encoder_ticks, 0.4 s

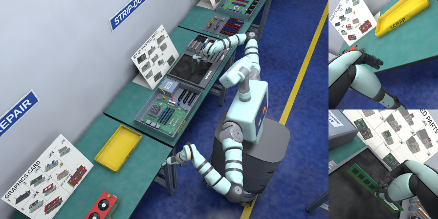R joints 88 96 -65 124 94 -77 81, 524 -300 123, 0 0 -100, 100 -3 0, 0, tips 12 34 104, 17 45 106, 3 46 105. L joints -43 68 72 138 100 -96 78, 319 488 113, 0 0 -100, -87 -50 0, 81, tips 13 10 103, 18 -89 104, 3 -90 105. Torso joints 144. Base. Camera -15 1029 1511, 32 -50 -80, -88 -47 -6
3053,3142,1311,3459,3114,1175,2969,0,12,34,104,17,45,106,3,46,105,1555,2823,2862,3615,3181,958,2932,81,13,10,103,18,-89,104,3,-90,105,144,0,0,2048

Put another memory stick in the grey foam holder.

2960,3331,1300,3416,3176,1382,2687,1,14,47,99,17,35,102,4,40,103,1555,2825,2861,3614,3180,958,2933,81,13,10,103,18,-89,104,3,-90,105,144,0,0,2048
